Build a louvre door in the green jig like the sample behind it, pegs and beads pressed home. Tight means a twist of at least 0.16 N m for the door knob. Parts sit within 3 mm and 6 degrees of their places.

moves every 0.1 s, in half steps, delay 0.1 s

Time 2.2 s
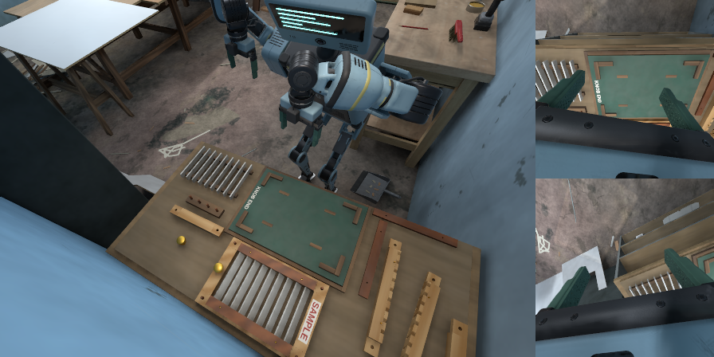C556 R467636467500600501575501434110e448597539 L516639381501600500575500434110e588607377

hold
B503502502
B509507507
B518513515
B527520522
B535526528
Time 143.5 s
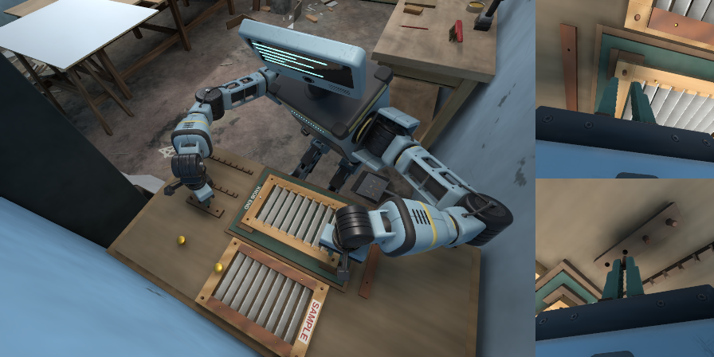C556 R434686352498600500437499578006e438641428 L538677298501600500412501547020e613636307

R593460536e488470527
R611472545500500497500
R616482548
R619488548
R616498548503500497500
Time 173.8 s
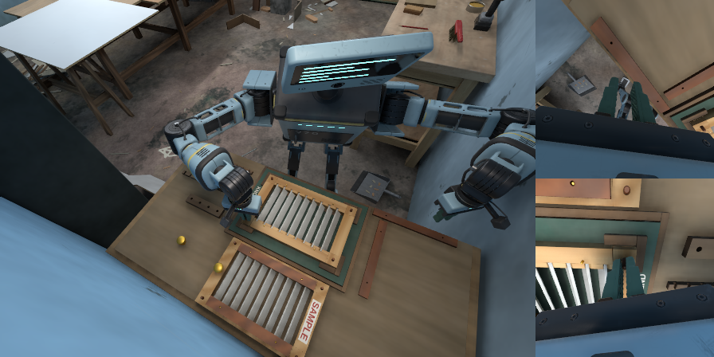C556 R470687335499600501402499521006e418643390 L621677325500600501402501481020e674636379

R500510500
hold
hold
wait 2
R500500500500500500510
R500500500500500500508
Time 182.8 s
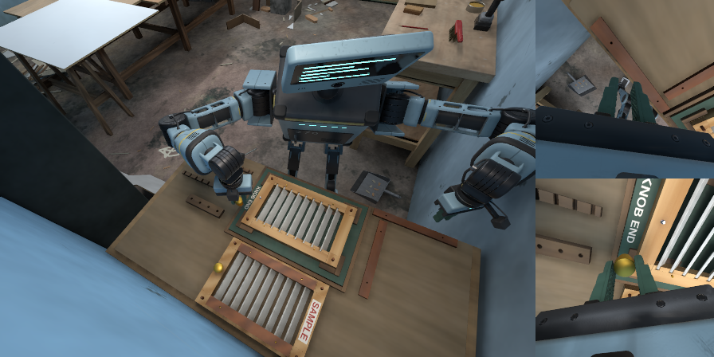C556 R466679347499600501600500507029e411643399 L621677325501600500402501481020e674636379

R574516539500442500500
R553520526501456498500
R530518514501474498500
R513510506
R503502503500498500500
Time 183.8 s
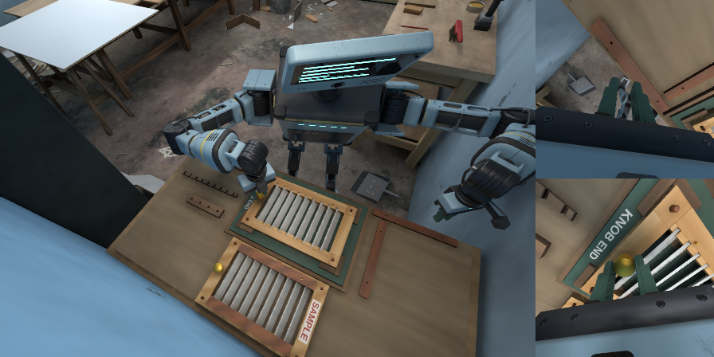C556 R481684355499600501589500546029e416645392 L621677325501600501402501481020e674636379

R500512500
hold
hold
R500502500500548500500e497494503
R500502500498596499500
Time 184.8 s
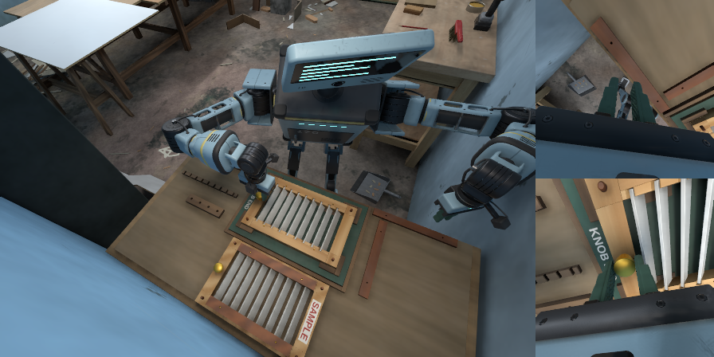C556 R481686355500600501581501441029e415644393 L621677325501600501402501481020e674636379

R500502500500616500500
R500502500500616500500e498488506
R500502500500616500500
R500502500500616500500
R500502500500616500500e500490503
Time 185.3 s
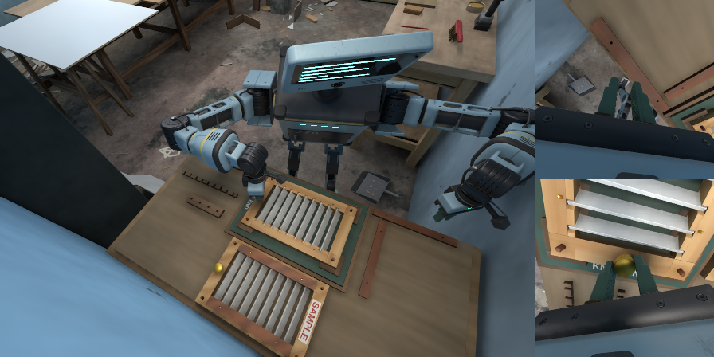C556 R481686355500600501486501401029e415641394 L621677325500600500402501481020e674636379

R500502500502616501500
R500502500502616501500
R500502500500614500500e499488504
R500502500500616500500
R500502500501616498500
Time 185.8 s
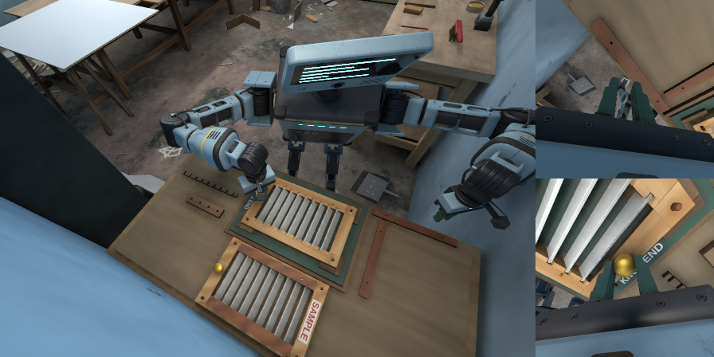C556 R481686355500600500406500466029e415639395 L621677325501600501402501481020e674636379

R500502500501616498500e502484504
R500502500503616500500
R498500499502616501500
R498500499500616500500
R500500500500616500500
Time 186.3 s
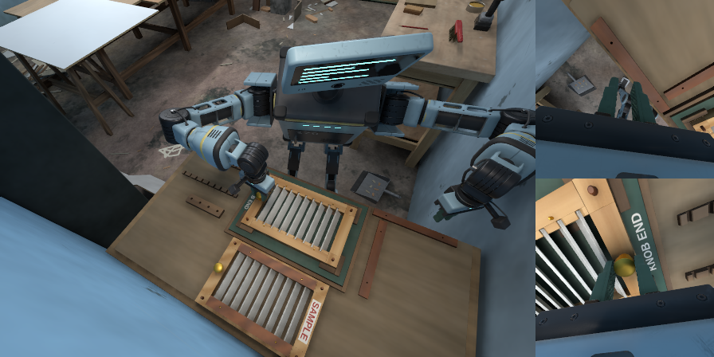C556 R481687355500600501427499568029e415635395 L621677325500600500402501481020e674637379

R500500500500616500500e504484501
R500500500500608500500
R500500500500568500500
hold
hold
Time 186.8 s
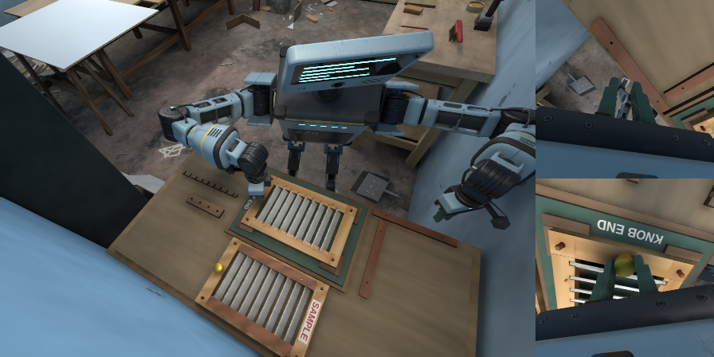C556 R481687355500600500502500600029e415633396 L621677325501600501402501481020e674636379

R500500500500500500500
R500502500500500500510
hold
hold
hold
R500498500500494500500
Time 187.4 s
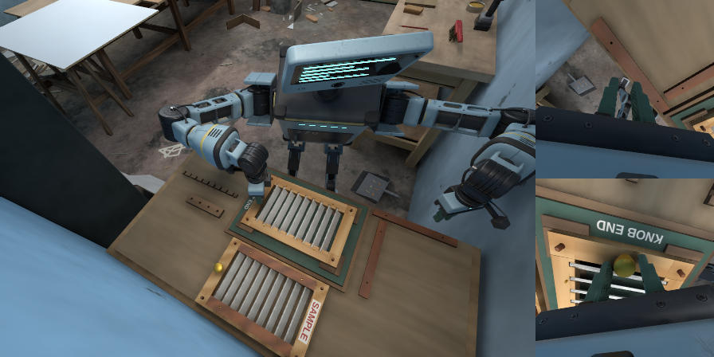C556 R481687355500600500502500600039e415633396 L621677325501600501402501481020e674636379

R500498500500454500500
R500500500500412500500e498508499
R498502499500392500500
R500500500500390500500
R500500500500390500500e498508499
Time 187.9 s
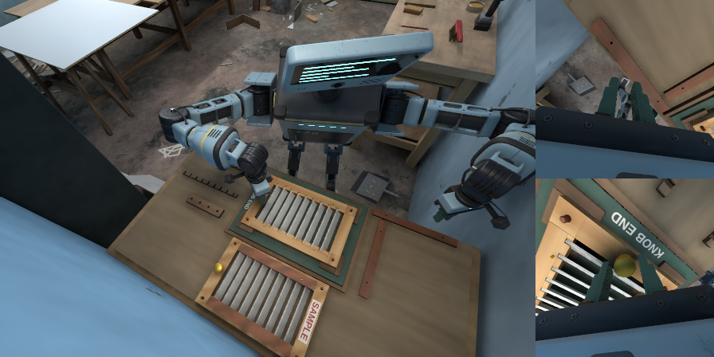C556 R481687355500600501450499586039e415635396 L621677325500600501402501481020e674636379

R499500502500388500500
R500500500500388500500
R500500500500388500500e500510497
R500500500500390500500
R500500500498388499500
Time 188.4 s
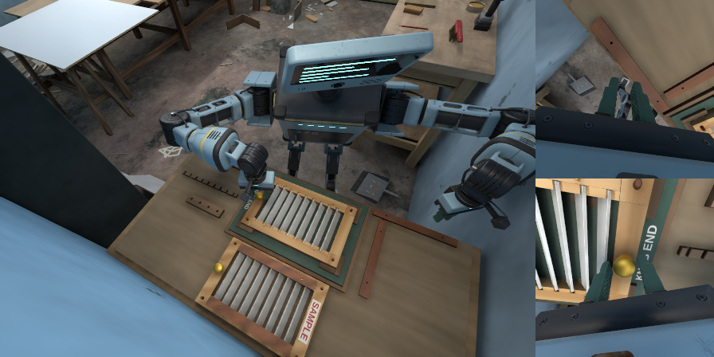C556 R481687355500600501400500500039e415637395 L621677325501600501402501481020e674636379

R500502500498388499500e497510500
R500500500500390500500
R500500500500388500500
R500502500500388500500e503508497
R500500500500388500500
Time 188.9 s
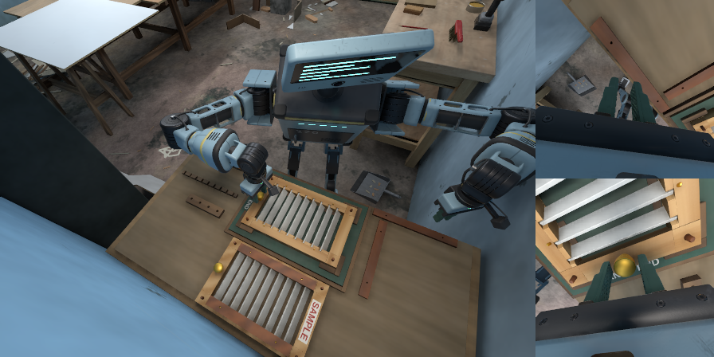C556 R481687355500600501450501414039e415641394 L621677325501600501402501481020e674636379

R500498500500390500500
R500498500500390500500e500508497
R500502500500390500500
R500502500500388500500
R500502500500388500500e497508500
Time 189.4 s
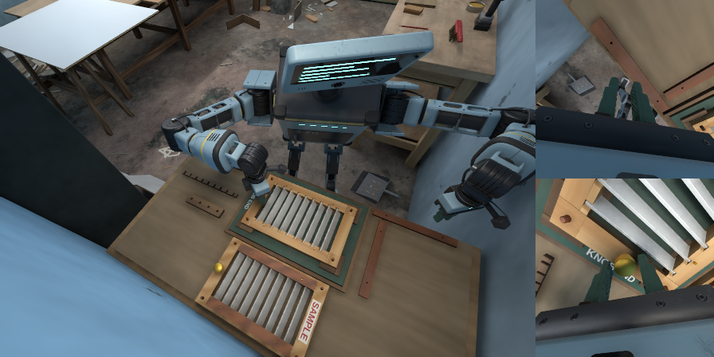C556 R481687355499600501549501413039e415643394 L621676325500600500402501481020e674636379

R500500500500390500500
R500498500500388500500
R500498500500390500500e503504497
R500500500500390500500
R500500500500388500500
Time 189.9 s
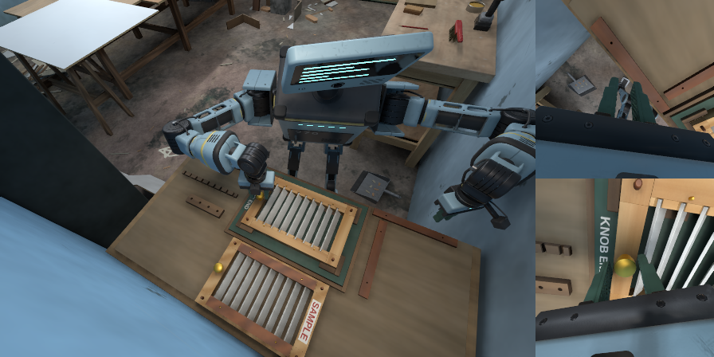C556 R481687355499600501600501499039e415645393 L621677325501600501402501481020e674637379

R500502500500396500500
R500500500500436500500
R500500500500476500500
Re497494503
hold
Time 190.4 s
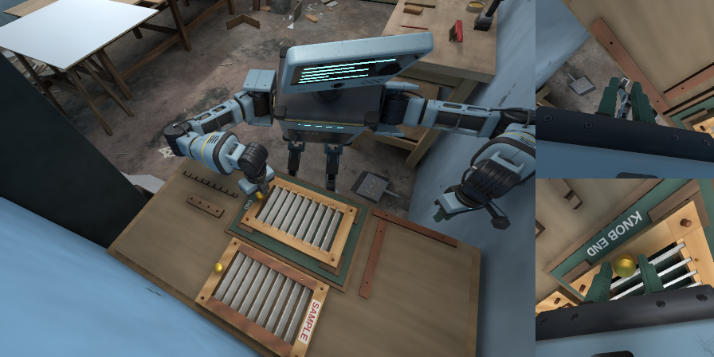C556 R481687355499600501576500565039e415648392 L621677325500600500402501481020e674637379

hold
R500500500500500500461
R500500500
hold
hold
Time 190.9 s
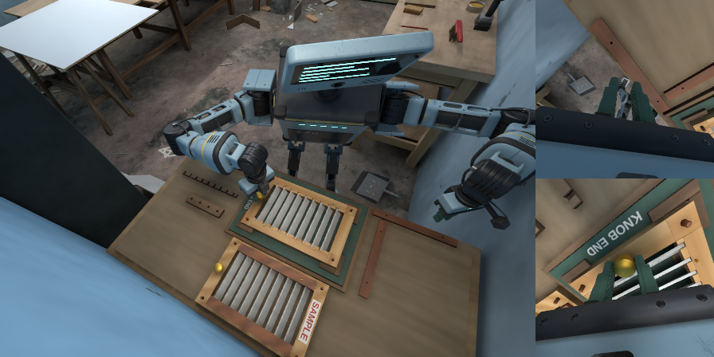C556 R481687355499600501576500565029e415647393 L621677325501600501402501481020e674636379

R500500500500508500500
R500500500500548500500
R500500500500588500500
R500500500500606500500e497490503
R500500500500610500500
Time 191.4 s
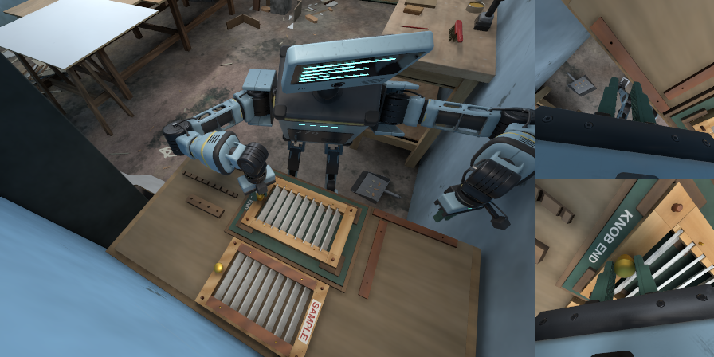C556 R481687355499600501594500535028e415647393 L621677325501600501402501481020e674636379

R500500500500612500500
R500500500500612500500e500486503
R500500500500612500500
R500500500500612500500
R500502500500612500500
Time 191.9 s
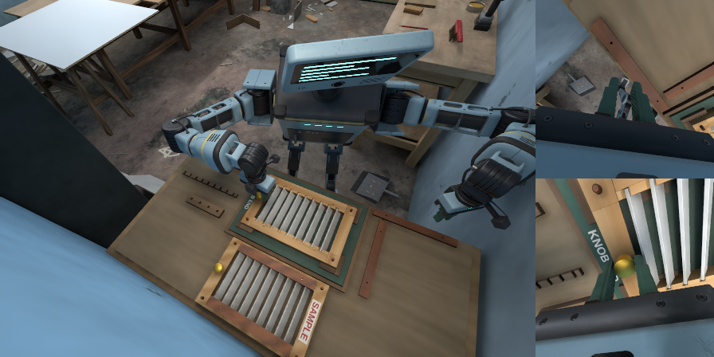C556 R481687355499600501577501437028e415643393 L621676325500600500402501481020e674636379

R500500500500610500500e499488504 Le500502500
R500500500500610500500
R500500500500610500500
R500500500500612500500e500488503
R500500500500612500500
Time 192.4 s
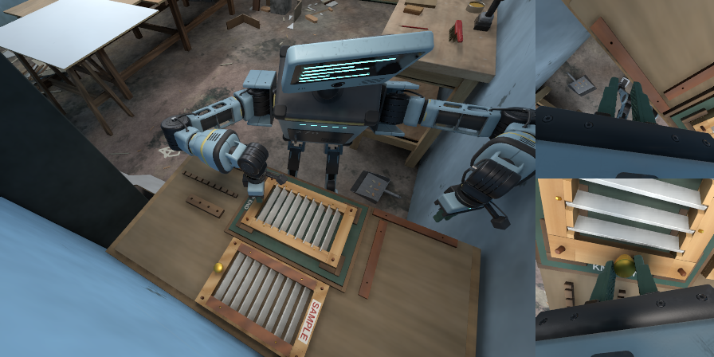C556 R481687355499600501485501401028e415642394 L621677325501600501402501481020e674636379

R500500500500610500500
R499500502501610498500e498490506
R500500500500612500500
R500500500500612500500
R500500500500612500500e500490503
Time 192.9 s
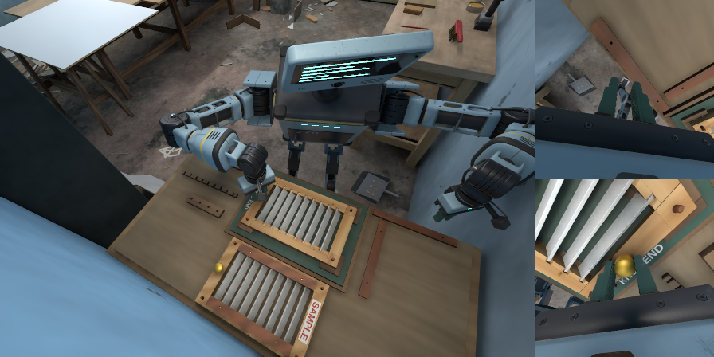C556 R481687355500600501407500464028e415639395 L621677325500600501402501481020e674636379

R500500500500612500500
R500500500500612500500e499488504
R500500500500612500500
R500500500500612500500e503484503
R500500500500612500500
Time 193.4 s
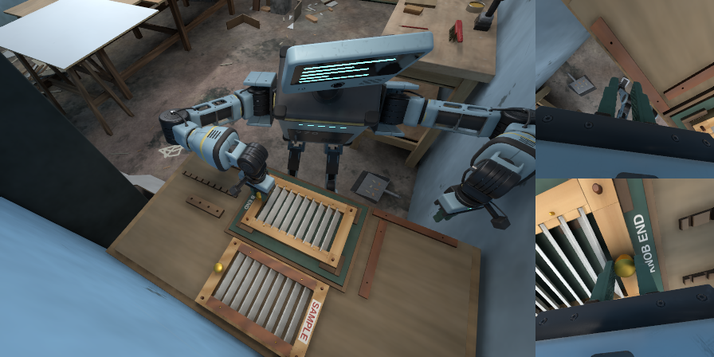C556 R481687355500600500422500563028e415636395 L621677325500600501402501481020e674636379

R500500500500612500500
R500500500500604500500
R500500500500564500500e500490503
R500500500500522500500
R500500500500504500500
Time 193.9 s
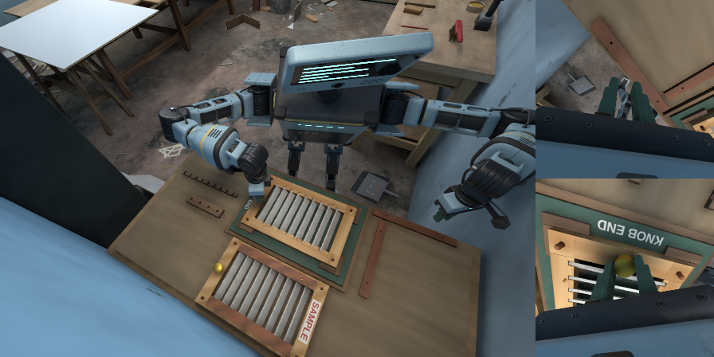C556 R481687355500600501501499600028e415633396 L621677325500600500402501481020e674636379

hold
R500500500500500500511
hold
hold
hold
